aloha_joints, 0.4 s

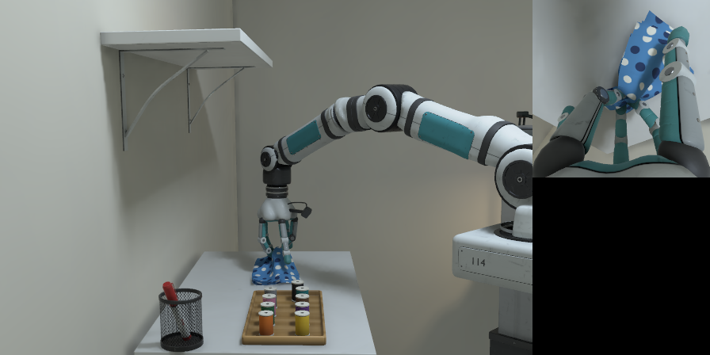R joints 92 64 51 0 66 -47, 40 -721 1007, 1 0 -100, 71 -71 1, 7, tips 0 -6 146, 95 -31 143, 9 12 145, -8 11 146, -89 -29 145. Torso joints 801. Camera 1167 538 1410, -65 -75 -12, -75 66 -2
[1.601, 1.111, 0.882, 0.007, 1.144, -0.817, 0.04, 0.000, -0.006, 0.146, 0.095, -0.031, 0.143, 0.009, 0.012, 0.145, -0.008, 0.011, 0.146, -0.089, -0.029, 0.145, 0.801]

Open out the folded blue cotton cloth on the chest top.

[1.603, 1.115, 0.882, 0.008, 1.140, -0.820, 0.00, 0.000, 0.001, 0.142, 0.100, -0.032, 0.140, 0.007, 0.009, 0.143, -0.004, 0.006, 0.143, -0.089, -0.029, 0.145, 0.801]
